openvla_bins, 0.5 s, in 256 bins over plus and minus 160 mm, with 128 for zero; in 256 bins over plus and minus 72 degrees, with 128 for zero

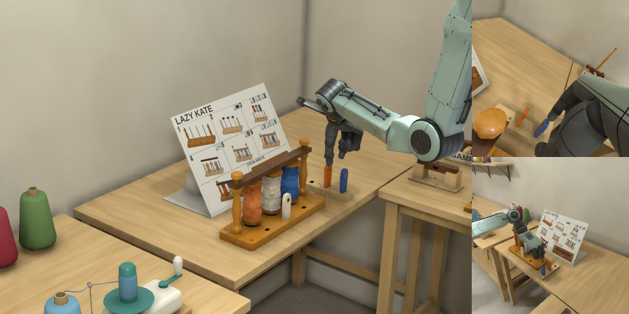R 284 -2 2209, -12 88 47, 64 -30 71, 25, tips 19 25 148, 20 87 150, 8 52 90, -13 48 80. Base. Camera 1013, 1 -92 -39

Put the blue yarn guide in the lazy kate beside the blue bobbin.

151 136 156 127 128 128 55 128 128 128 128 128 128 128 128 128 128 128 128 128 128 128
